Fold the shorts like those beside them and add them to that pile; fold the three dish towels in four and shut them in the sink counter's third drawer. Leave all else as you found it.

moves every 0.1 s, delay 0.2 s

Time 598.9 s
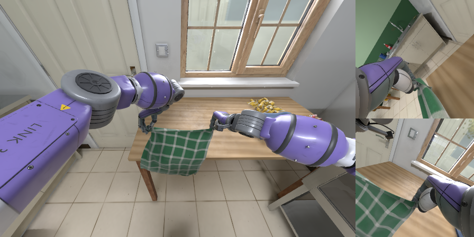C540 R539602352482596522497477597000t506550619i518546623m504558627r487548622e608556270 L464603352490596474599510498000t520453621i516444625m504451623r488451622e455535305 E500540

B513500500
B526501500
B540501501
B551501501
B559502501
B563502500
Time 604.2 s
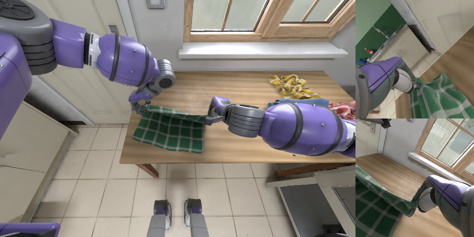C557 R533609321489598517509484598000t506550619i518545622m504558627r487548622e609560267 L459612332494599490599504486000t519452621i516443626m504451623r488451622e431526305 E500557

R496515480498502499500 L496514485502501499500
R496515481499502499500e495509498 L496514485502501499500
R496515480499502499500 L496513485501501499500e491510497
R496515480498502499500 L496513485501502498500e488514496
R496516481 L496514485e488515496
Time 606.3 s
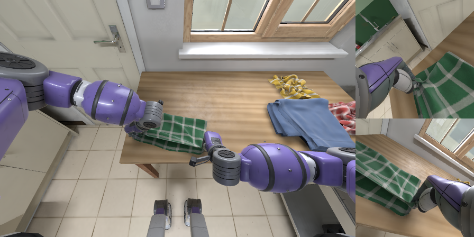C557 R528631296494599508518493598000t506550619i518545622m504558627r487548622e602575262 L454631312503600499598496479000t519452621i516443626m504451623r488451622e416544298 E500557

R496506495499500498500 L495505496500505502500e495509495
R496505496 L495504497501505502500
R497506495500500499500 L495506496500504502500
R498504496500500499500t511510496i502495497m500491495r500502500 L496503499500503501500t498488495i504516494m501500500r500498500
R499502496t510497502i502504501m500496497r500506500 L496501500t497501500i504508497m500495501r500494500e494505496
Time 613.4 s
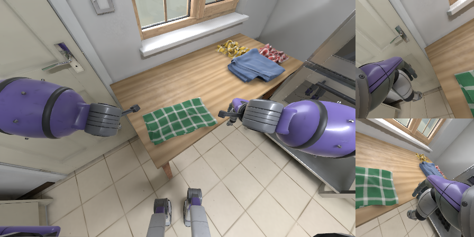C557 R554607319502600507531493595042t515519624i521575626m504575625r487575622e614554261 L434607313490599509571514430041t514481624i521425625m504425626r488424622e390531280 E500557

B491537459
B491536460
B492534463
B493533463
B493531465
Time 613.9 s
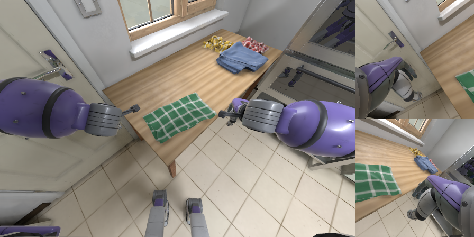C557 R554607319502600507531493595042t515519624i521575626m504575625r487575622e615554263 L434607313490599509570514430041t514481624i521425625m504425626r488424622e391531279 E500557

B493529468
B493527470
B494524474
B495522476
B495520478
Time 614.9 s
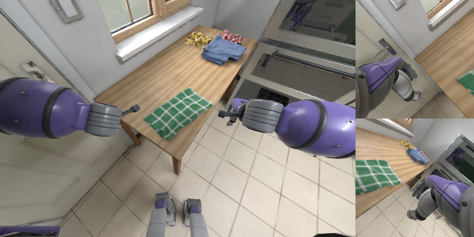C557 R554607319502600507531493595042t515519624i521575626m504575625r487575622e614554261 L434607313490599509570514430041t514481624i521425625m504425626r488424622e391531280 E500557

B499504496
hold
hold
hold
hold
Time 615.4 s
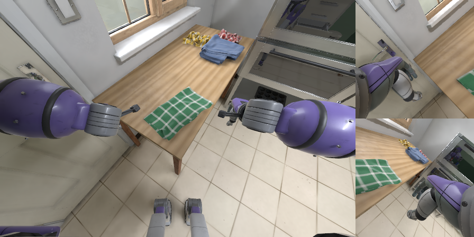C557 R554607319502600507531493595042t515519624i521575626m504575625r487575622e614554261 L434607313490599509570514430041t514481624i521425625m504425626r488424622e390531280 E500557

hold
R494502503500501501500t500498500i500502500m500502500r501502500 L507502507499507499500t501502500i500498500m500499500r500499500
R489504506500503501500i500503500r501503500 L515504514499514499500m500498500r500498500
R487505507500503501500t500497500i500504500m500503500r500504500 L518505517499516499500t500504500i500497500m500497500r500497500e503503503
R487505507500503501500 L518505517499516498500t500502500e501505501
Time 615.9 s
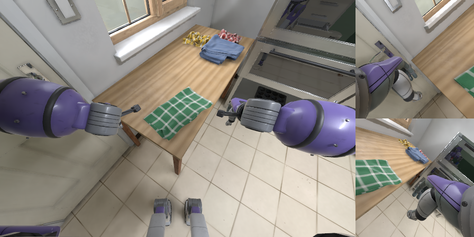C557 R551608321501600507533493594044t515517624i521576626m504577625r488577622e612556263 L437608316492599509563512424044t515482624i521424625m504424626r488423622e391530281 E500557

R487504507500503502500t500496500i500503500m500503500r500503500 L518505517499516498500t500504500i500497500m500497500r500497500e501503501
R487504507500504502500t500498500 L518504517499517498500t500502500
R486504507501503501500t500496500i500503500m500503500r500503500 L518504517499517498500t500504500i500496500m500496500r500496500
R487506507500503501500t500498500 L517506516499516498500t500502500i500498500m500498500r500498500
R487505507500503502500t500496500i500504500m500503500r500504500 L518505517499516498500t500504500i500496500m500497500r500496500
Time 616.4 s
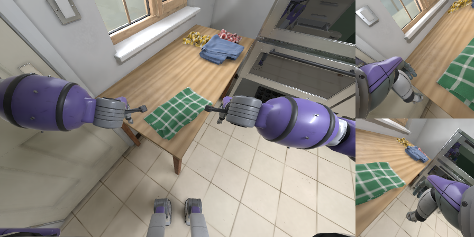C557 R544611324499600507539494592052t515514624i521580626m504581625r488581622e606562270 L447611325497600508538509408052t515487624i521420625m504419626r488419622e392532282 E500557

R487504507501503502500i500502500r500502500 L518504517499517498500t500502500i500498500r500498500
R487504507501503501500t500496500i500504500m500504500r500504500 L518504517499517498500t500504500i500496500m500496500r500496500
R487505507500503501500i500502500m500502500r500502500 L518505517499516498500t500502500i500498500m500498500r500498500
R486505507500503501500t501496500i500504500m500504500r500504500 L518505517499516498500t500504500i500496500m500496500r500496500
R487505507500504502500t501498500r500502500 L518505517499516499500i500498500m500498500r500498500
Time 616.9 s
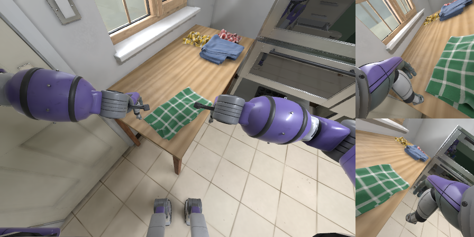C557 R537613328497600507544495590062t514509624i521585626m504585625r487586622e599567275 L457614334502600506509506401061t515491625i521415625m504415626r487414622e395531285 E500557

R487504507500504502500t500497500i500503499m500504500r500504500 L518505518499516498500t500504500i500496500m500496500r500496500
R487504507500503501500r500502500 L518505518498517498500r500498500
R487504507501503501500t500496500i500503500m500503500r500504500e487504510 L517505517498516498500t500504500i500496500m500496500r500496500
R486505507501503502500t500498500i500502500m500501500r500501500 L518505517499516498500
R487505507500503502500t500496500i500504500m500503500r500504500 L518505517499516498500t500504500i500497500m500497500r500497500
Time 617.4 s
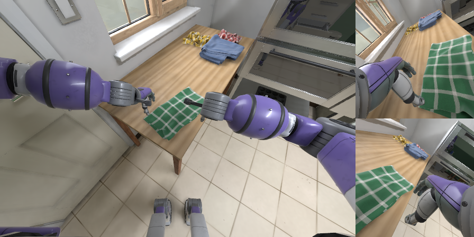C557 R530616332495600508550496587070t515505624i521589625m504590625r487590622e591571279 L467617343506600502479503402070t515496625i521410625m504410626r487410622e401530290 E500557

R487504507500503501500t500498500i500502500m500502500r500502500 L519504517499517499500i500497500m500497500r500497500e516499512
R487504507500503501500t500496500i500504500m500504500r500504500 L518505517499516499500t500503500i500497500m500497500r500497500e517501512
R487504507501503502500t500498500i500501500m500502500r500501500 L518505517499516498500t500503500i500497500m500497500r500497500e522498514
R489504507501503502500t500496500i500503500m500504500r500504500 L516504515499515498500t500503500i500497500m500497500r500497500e525493514
R490504506500503501500 L516504512498514498500e530487515
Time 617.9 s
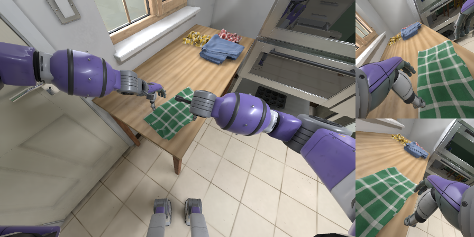C557 R523618336492599509555497583079t515500624i521594625m504594625r487594622e584573283 L477619353508600496448501414081t515501625i521405626m504405626r487405622e410529297 E500557

R490504504500502501500t500496500i500504500m500504500r500504500 L513504513499511499500t500503500i500497500m500497500r500497500e530489514
R492503504500502501500 L510502514500509500500e519501509
R492502504500502501500 L511501512500509499500e505516502
R492502504 L510503509499509499500m500498500r500499500e496530498
R491503504501502501500t500498500i500502500m500502500r500502500 L511503511500511499500t501502500i499499500r500498500
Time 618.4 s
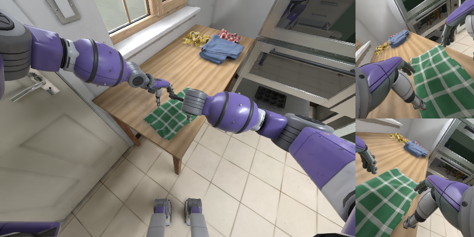C557 R518620338491599509558498581088t515495624i521598625m504598625r487599622e578575285 L483621359509599493434501425088t514505624i522401625m504402626r487401622e421528302 E500557

R490504506501503501500 L514505514499514499500
R491507506500502501500 L513507511499512498500t500501500i500499500
R494511504 L508512504
R497515501 L503514499
R498515501 L501514498
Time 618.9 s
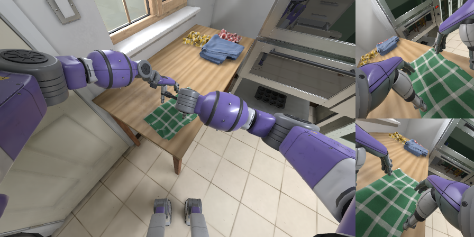C557 R514623341490599509561499579092t515493624i521600625m504600625r487600622e573577286 L489624363510599490421501438091t515507624i521400625m504401626r487400622e425545301 E500557

R498515502 L502514498
R498515502 L502514499
R498515501 L502514498
R498515501e496502499 L502514498
R499511501 L501511499
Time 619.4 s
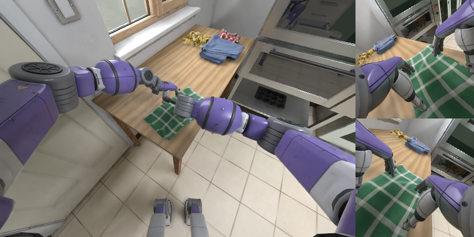C557 R513631341490599509561499579092t515493624i521600625m504600625r487600622e571580284 L490632363510599490422502438091t515507624i521400625m504401626r487400622e427551301 E500557

hold
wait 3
L500500500
hold
L500500501
hold
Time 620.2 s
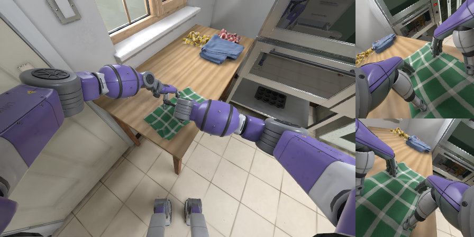C557 R512634342490599510561499579092t515493624i521600625m504600625r487600622e570580284 L491635362510599490422502438091t515507624i521400625m504401626r487400622e428553301 E500557

L501500500
hold
hold
R500503500 L500502500
R500505500 L500503500
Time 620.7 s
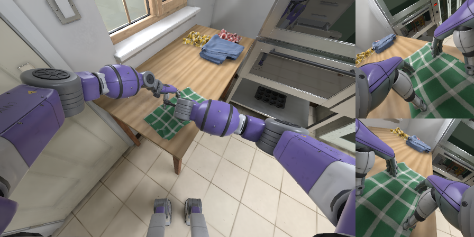C557 R512634342490599510561499579092t515493624i521600625m504600625r487600622e570580284 L491635363510599490422502438091t515507624i521400625m504401626r487400622e428553301 E500557

R500504500 L500503500
hold
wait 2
R499501500 L500501500
hold
R500501500 L500501500
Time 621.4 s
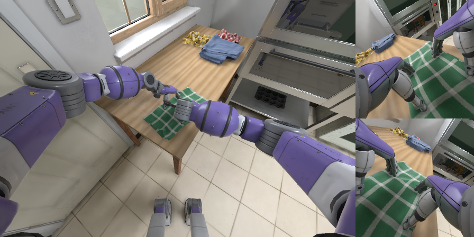C557 R513635342490599510561499579092t515493624i521600625m504600625r487600622e570581284 L491635363510599490422502438091t515507624i521400625m504401626r487400622e429554301 E500557

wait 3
R500501500 L500501500
R500502500
L500501500
hold
hold
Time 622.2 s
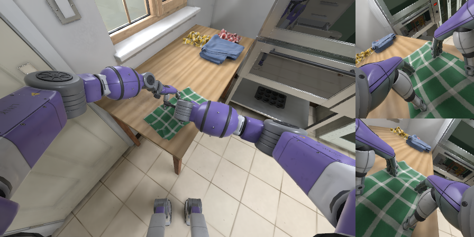C557 R512636342490599510561498579092t515493624i521600625m504600625r487600622e570581284 L491636363510599490422502438091t515507624i521400625m504401626r487400622e429555301 E500557

hold
R500501500m501500500 L500501500
hold
R500502500 L500501500
Lm501499500
Rm500501500
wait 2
Rm500500501 L500501500
R500502500 L500502500m500500499
hold
R500503500
hold
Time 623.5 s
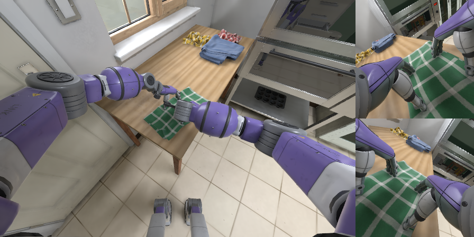C557 R512636342490599510561498579092t515493624i521600625m504600625r487600622e570581284 L491637363510599490422502438092t515507624i521400625m504400625r487400622e429555301 E500557

Lt501500500
Lm499500501
L500502500
L500503500
Rt501501500
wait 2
Rt500504501i499498500r500495500 Lt500497500i500502500m500501500r500504500
Rt500508502i499495501m500498500r500494500 Lt500490502i500505501m500503500r500506500
Rt500512502i500493501m500496500 Lt500483503i499509502m500506501
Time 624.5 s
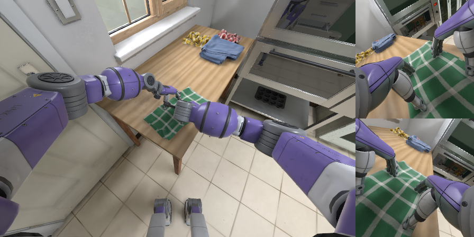C557 R512636342490599510561498579091t515494624i521600625m504600625r487599622e569581284 L491637363510599491422502438091t515507624i521401626m504400625r487400622e429555301 E500557

Ri500495501 Lt500483502r500504500
Rt500515501i500493501m500495501 Lt501478501i500510501m500507500
Rt500520500i500491501m500493501r500498500 Lt501476500i500510500m500507500
Rt500517500 Lt500480499m500506500r500501500
Rt500515499i500493500m500493500r500497500 Lt500487498i500504499m500505500r500503500
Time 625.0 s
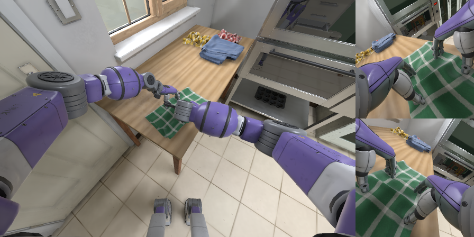C557 R512636342490599510561499579070t516508626i521589627m504597626r487594622e570581284 L491636363509599490422501438063t516489627i521415627m504408625r487407622e430555301 E500557

Rt500508498i500496499m500494499r500496500 Lt499496498i500501499r500505500
Rt500503499m500494500r500494500 Lt499501499i500500499m500503500r500506500
Rt499503498i500494498m500489500r500490500 Lt499505500i500497499m500501500r500502500
Rt499501499i500495499m500489500r500488500 Lt499512500i500493499m500498500r500498500
Rt499500499r500489500 Lt499517499i500490499m500496500r500495500
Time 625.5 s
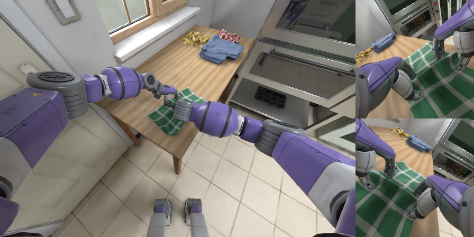C557 R512636342490599510561498579047t516521624i521579625m504587625r487584622e570581284 L491636363510599490422502438051t516481625i521417626m504412625r487412622e430555301 E500557

Rm500494500r500492500 Lt499518499m500495500
Ri500499500m500496500r500494500 Lt499516499
Rt500498501 Lt499511499m500496500
hold
Rm499498501r500498500 Lm499497501
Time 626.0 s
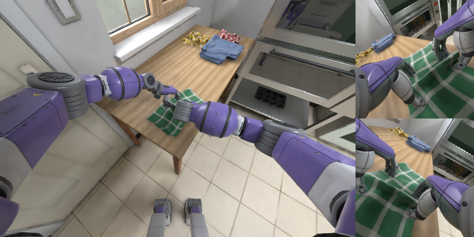C557 R513636342490599510561498579043t515520624i521576625m505579625r487575622e570581284 L491637363510599491422502438078t515501624i521408625m504409625r487408622e429555301 E500557

Rr500498500 Lt500501500
R500502500500501500500t500497500i500501500m500500501r500499500 Lt500497501i500502501m500500501r500503500
Rt500492500i500506500m500505500r500507500 Lt501488502i500506501m500503501r500507500
Rt500487500i500512500m500510500r500513500 Lt501480501i500510500m500505500
Rt500486500i500512500m500511500r500516500 Lt501473500i500513500m500507500
Rt499488500m500510500r500514499 Lt501477498i500511499m500508499r500502500
